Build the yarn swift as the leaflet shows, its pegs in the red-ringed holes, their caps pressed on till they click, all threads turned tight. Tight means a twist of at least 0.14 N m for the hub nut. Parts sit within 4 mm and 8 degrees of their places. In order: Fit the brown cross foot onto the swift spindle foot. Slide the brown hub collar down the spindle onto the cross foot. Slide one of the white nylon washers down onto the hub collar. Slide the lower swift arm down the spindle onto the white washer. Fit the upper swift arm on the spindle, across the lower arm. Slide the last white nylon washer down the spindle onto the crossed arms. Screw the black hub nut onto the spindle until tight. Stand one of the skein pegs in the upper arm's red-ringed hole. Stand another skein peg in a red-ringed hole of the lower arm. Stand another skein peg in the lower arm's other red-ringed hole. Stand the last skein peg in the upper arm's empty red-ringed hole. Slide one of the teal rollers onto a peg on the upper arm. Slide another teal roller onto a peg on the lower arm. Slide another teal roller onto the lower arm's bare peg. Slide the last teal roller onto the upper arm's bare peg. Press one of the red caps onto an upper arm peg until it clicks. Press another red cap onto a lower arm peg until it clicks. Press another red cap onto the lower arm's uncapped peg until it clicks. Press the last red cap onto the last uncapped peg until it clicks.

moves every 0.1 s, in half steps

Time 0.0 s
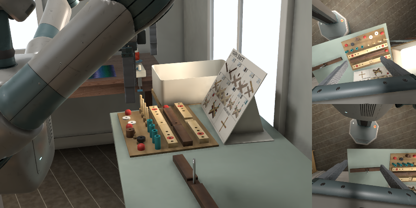C521 R479587504500600500498500600128e490514420 L493585624500600500498500600128e410532641

R496498498 L498498497
B500502500
B499508501
B498515503
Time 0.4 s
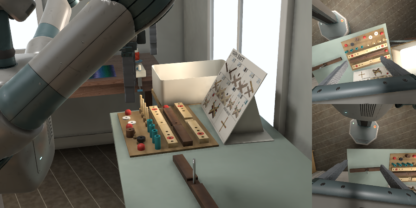C521 R479587506500600500498500600128e490514422 L493585626500600500498500600128e410532642

R498500504 B497523505
L496500505 B496531506
B495538507
R498498501 B495544509
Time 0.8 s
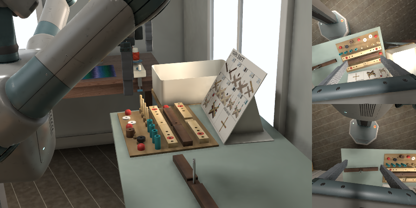C521 R476587519500600500496500600128e490514436 L489585640500600500496500600128e405532655

B494549510
B493554511
B493558511
B493561512
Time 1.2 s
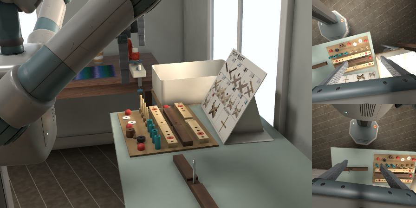C521 R472587545500600500493500600128e488515462 L480585665500600500493500600128e397532678

B492564512
B491565513
B491566513
B492565513
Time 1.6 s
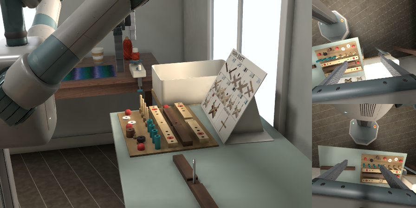C521 R464587580500600500489500599128e484515493 L467585700500600500488500599128e385532705

B492564513
B492562512
B493559512
B494555511
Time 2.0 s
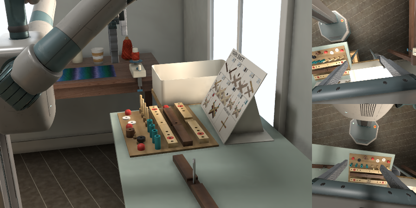C521 R457587608500600500485500599128e480515523 L455585729500600500485500599128e373531732

B494550510
B494544508
B495537507
B496531506
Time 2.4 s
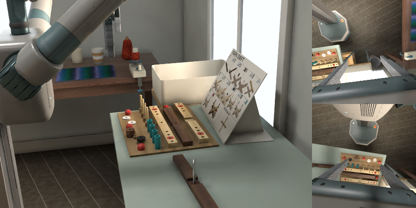C521 R451587628500600500483500598128e476515544 L447586749500600500482500598128e364531750

B497524505
B498517504
B499509502
hold
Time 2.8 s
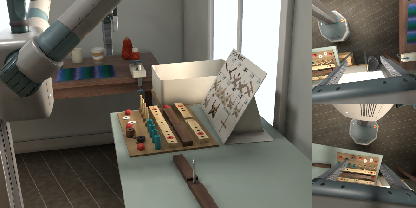C521 R449587635500600500482500598128e474515553 L444586756500600500482500598128e360531758

hold
hold
hold
hold
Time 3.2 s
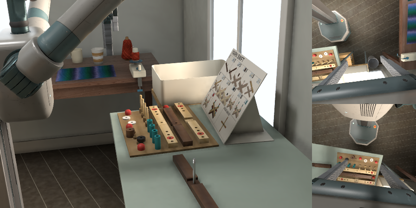C521 R449587634500600500482500598128e474515553 L444585755500600500482500598128e360531758

hold
hold
hold
R514512492500510500500
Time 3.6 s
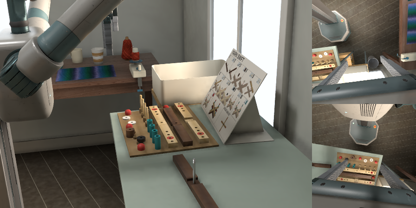C521 R449587634500600500482500598128e474515553 L444585755500600500482500598128e360532758

R530528492502522499500
R549546488502534499500
R560556484500542500500
R566562482500546500500
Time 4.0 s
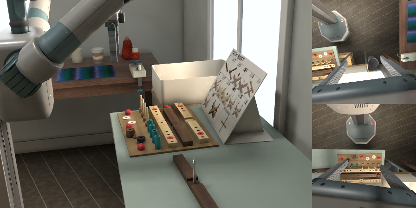C521 R457594633500600500500500600128e476517551 L444585755500600500482500598128e360532758

R568564481500548500500e518522483
R569564483502548499500
R569564483502550499460
R569564483501550497460
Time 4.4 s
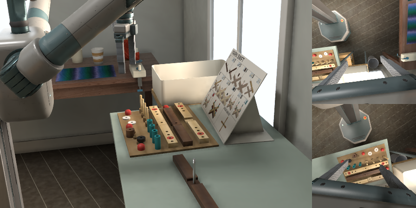C521 R468605630500600500528500596108e479521548 L444585755500600500482500598128e360532758

R568564481499548498460
R569566483499548498460
R569566483500548500461e519528493
R569564483502548499500
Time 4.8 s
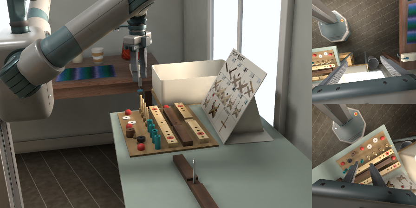C521 R478614629500600500550500587044e483526546 L444585755500600500482500598128e360532758

R570564480502548499500
R570564480501548497500
R569564483499550498500
R569564483499550498500
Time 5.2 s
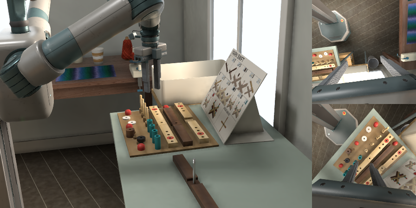C521 R491626626500600500574500567044e486531545 L444585755500600500482500598128e360532758

R569564483500548500500
R569564483502548499500e518536503
R571564482502548499500
R569564483501548497500
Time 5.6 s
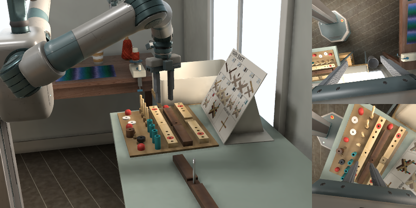C521 R503637623500600500589500545044e489537545 L444585755500600500482500598128e359532758

R566566482499548498500
R563570484499544498500
R552574486500538500500
R536570491502524499500
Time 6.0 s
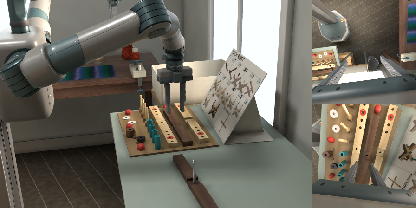C521 R513649621499600500597501522044e492544547 L444585755500600500482500598128e359532758

R518562492
R507540496
R501520497
hold
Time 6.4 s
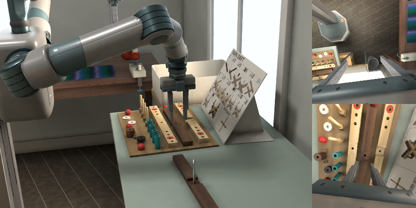C521 R515655621500600500598500519044e494549548 L444585755500600500482500598128e359532758

hold
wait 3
R498498497
R498496497e498494508
Re498494508
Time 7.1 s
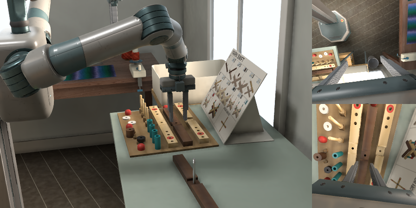C521 R514656621500600500598500519044e494549548 L444585755500600500482500598128e359532758

hold
hold
hold
R496506498
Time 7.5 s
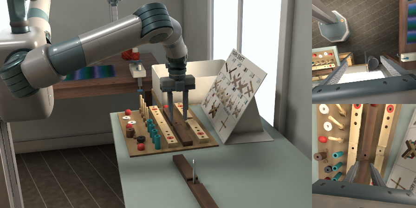C521 R514655621500600500598500519044e493548548 L444585755500600500482500598128e359532758

R496516498
R496526498
R497532499
R499532498
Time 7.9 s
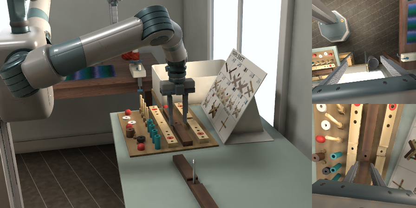C521 R514660621500600500598500519044e494550549 L444585755500600500482500598128e359532758

R499532498
R499528498
R499526498
R499520498
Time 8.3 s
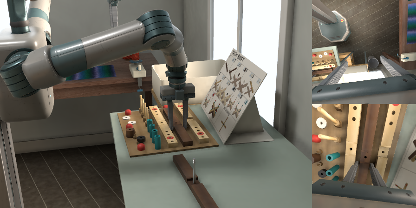C521 R514664621500600500598500519044e495553550 L444585755500600500482500598128e359532758

R499512498
hold
hold
hold
R499498498500500500480
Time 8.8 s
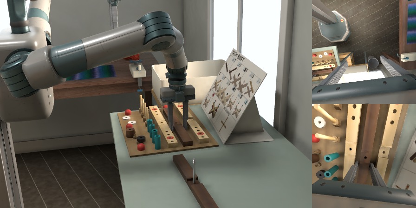C521 R514666621500600500598500519044e496554550 L444585755500600500482500598128e359532758

hold
hold
hold
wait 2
R498476497
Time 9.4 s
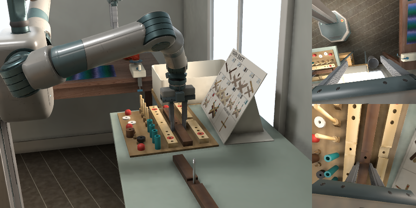C521 R514666621500600500598500519036e496554550 L444585755500600500482500598128e359532758

R497452495500502500500
R497428483500508500500
R495418464500516500500
R495430436500528500500
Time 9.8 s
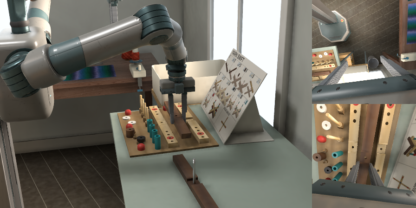C521 R514655618500600500599500514036e494549547 L444585755500600500482500598128e359532758

R496448412500540500500
R494464397500548500500e484484401
R494470390500550500500e482492393
R493472388500550500500e481508384
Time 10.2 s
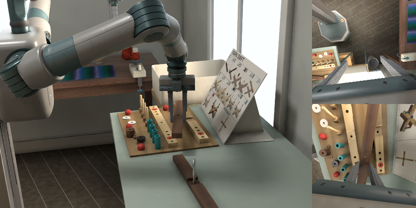C521 R514649602500600500599500488036e491544531 L444585755500600500482500598128e359532758

R493472388500550500500e476506387
R493472388500550500500
R494472390500552500500e467506395
R494472390500552500500e463516392
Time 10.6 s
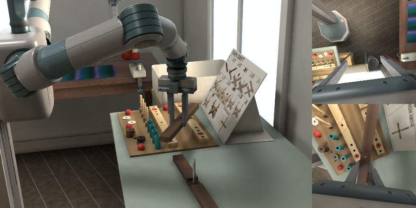C521 R513645584500600500592500461036e486544513 L444585755500600500482500598128e359532758

R494472390500552500500e459514397
R494472390500550500500e454516397
R493472388500550500500e453526398
R493472388498550501500
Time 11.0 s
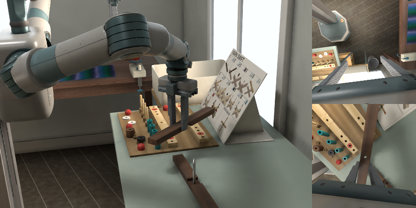C521 R512641567500600500577500436036e479546495 L444585755500600500482500598128e359532758

R495472387500550500500
R494472390500550500500
R494472390500552500500e441532414
R491472389498552501500 L497498499
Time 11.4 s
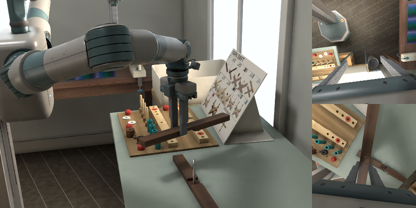C521 R512637549500600500555500417036e469550480 L444585755500600500482500598128e359532758

R493474388500552500500
R494474390500550500500
R494480395500548500500
R496500417500536500500
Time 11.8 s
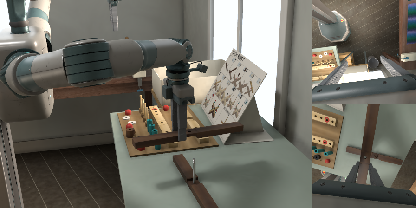C521 R511633531500600500530500405036e458555467 L444585755500600500482500598128e360532758

R496520445498522501500e478538471
R497522471
R497514488
hold
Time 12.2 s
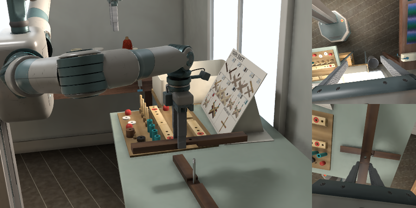C521 R511636526499600500524500403036e455560463 L444585755500600500482500598128e360532758

hold
hold
hold
R500498500
hold
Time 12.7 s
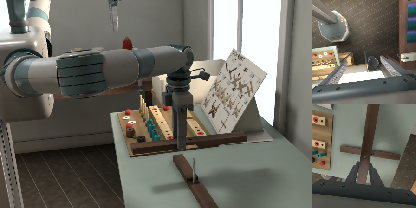C521 R511636526499600500524500403036e455560463 L444585755500600500482500598128e360532758

R498498501
hold
hold
R502506487
R504514475
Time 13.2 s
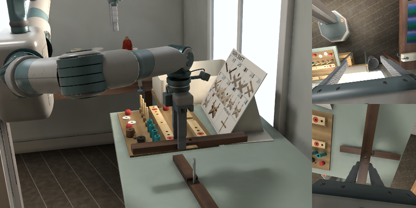C521 R511637525499600499524500403036e455560463 L444585755500600500482500598128e360532758

R507520464
R506522462501500497500
R503522466
R503520473
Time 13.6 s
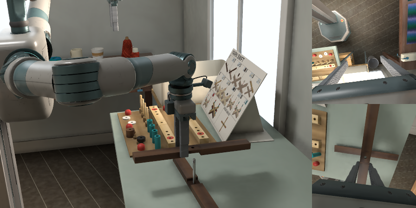C521 R512641520500600500524500403036e453563460 L444585755500600500482500598128e360532758

R502518480
R502516487
R500514493
R498512497
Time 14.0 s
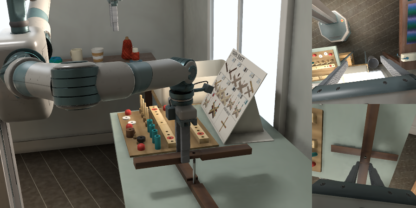C521 R513644518500600500524500403036e452565459 L444585755500600500482500598128e360532758

R497512499
R497512499
R498510501500500500500
R498510501
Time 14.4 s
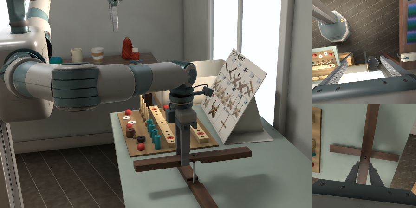C521 R513646518500600500524500403036e452566459 L444585755500600500482500598128e360532758

R497510499
R497510499
R497512499
R499514498
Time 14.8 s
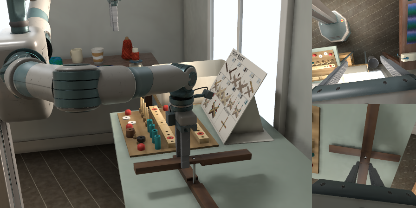C521 R513648518500600500524500403036e452567459 L444585755500600500482500598128e360532758

R499514498
R500512500
R497510499
hold
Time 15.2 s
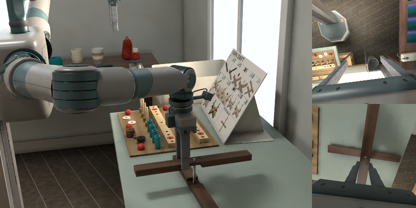C521 R513649518501600500524499403036e452567459 L443585755500600500482500598128e360532758

hold
hold
R497508499
hold
R497502499
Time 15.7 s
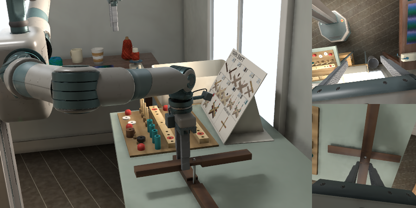C521 R513650518502600500524499403036e452568459 L444585755500600500482500598128e360532758

R497492499
R497482499
R497472499
R497464499e500482504
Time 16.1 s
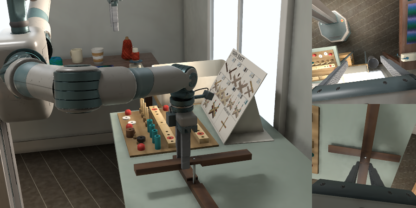C521 R513648518500600500524500403036e452567460 L444585755500600500482500598128e360532758

R497462499
R497464499
R498464501
R500466500
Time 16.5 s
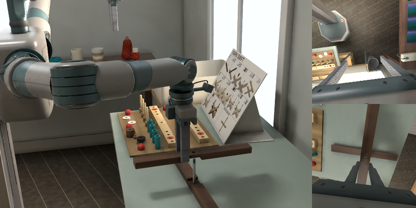C521 R513642518500600500524500403036e452565459 L444585755500600500482500598128e360532758

R500466500
R497472499
R497480499
hold
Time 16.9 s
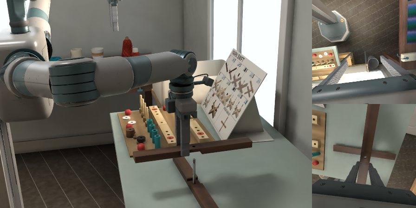C521 R513638518500600500524500403036e451563459 L444585755500600500482500598128e360532758

hold
hold
hold
R494494517
R491492536
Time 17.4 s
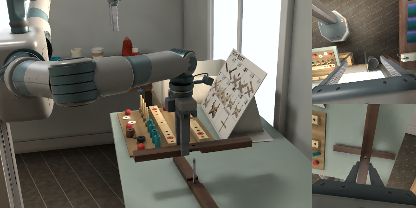C521 R513638518500600500524500403036e451563460 L444585755500600500482500598128e360532758

R486490547
R486492547
R490494534
hold
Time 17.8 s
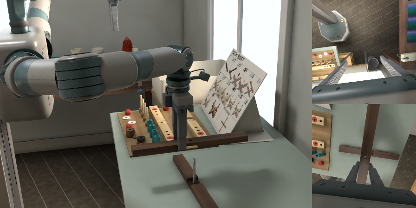C521 R511637525500600499524499403036e454561462 L444585755500600500482500598128e360532758

R496496505
hold
hold
hold
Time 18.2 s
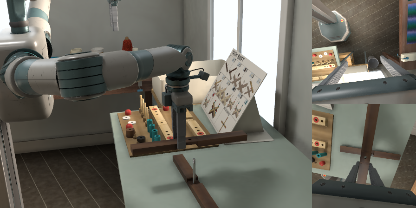C521 R511636526500600500524500403036e455561462 L444585755500600500482500598128e360532758

R502506487
R507514475
R508520465501500497500
R508520463e486512487
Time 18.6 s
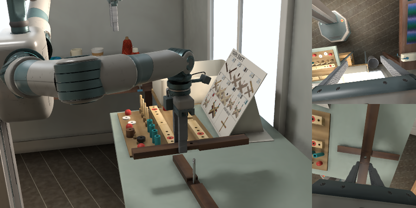C521 R512639522500600500524500403036e454563461 L444585755500600500482500598128e360532758

R506520466502500496500e483508487
R506518474e486510487
R502518480501500497500
R502516487
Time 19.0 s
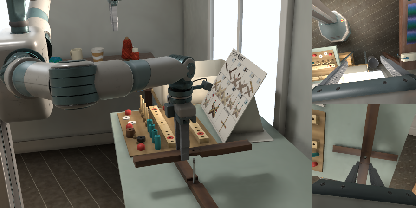C521 R513642518501600501524500403036e451565459 L444585755500600500482500598128e360532758

R500514493
R501512497
R499510498
R497510499
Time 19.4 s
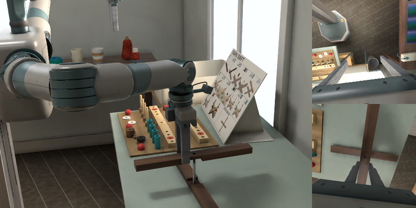C521 R513644518502600500524500403036e451566459 L444585755500600500482500598128e360532758

R497510499
R497510499
R498510501
R498512501
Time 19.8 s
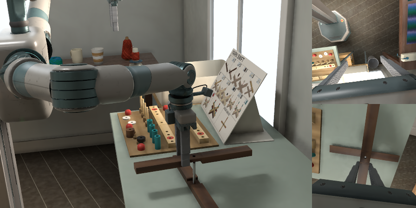C521 R513647518502600500524500403036e451567459 L444585755500600500482500598128e360532758

R498512501
R499514498
R499514498
R497514499
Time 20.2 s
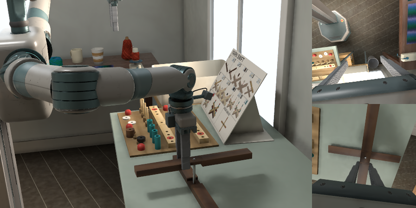C521 R513649518502600500524500403036e452567459 L444585755500600500482500598128e360532758

hold
hold
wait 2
R499506498
R499514498
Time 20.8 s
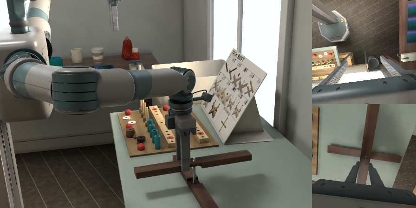C521 R513651518502600500524500403036e452568459 L444585755500600500482500598128e360532758

R499528498
R498542501
R498556501e511528503
R498564501
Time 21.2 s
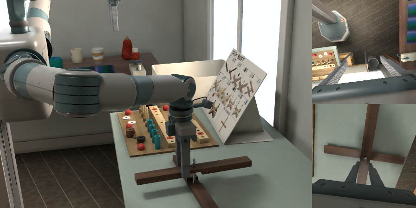C521 R513657518502600500524500403036e453570459 L444585755500600500482500598128e360532758

R499558498
R497546499
R499530498
R497520499
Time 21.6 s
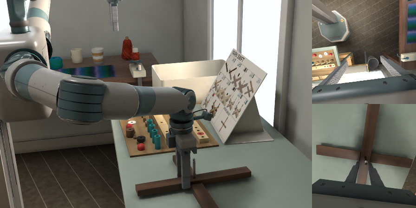C521 R513666518502600500524500403036e454574460 L444585755500600500482500598128e360532758

R498512501
hold
hold
hold
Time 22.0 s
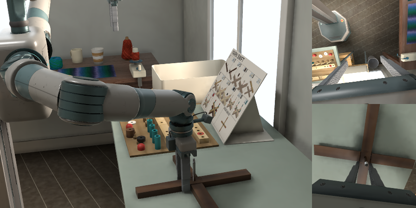C521 R513667518502600500524500403036e454575460 L444585755500600500482500598128e360532758

R499500498500500500513
hold
hold
hold
R498494501
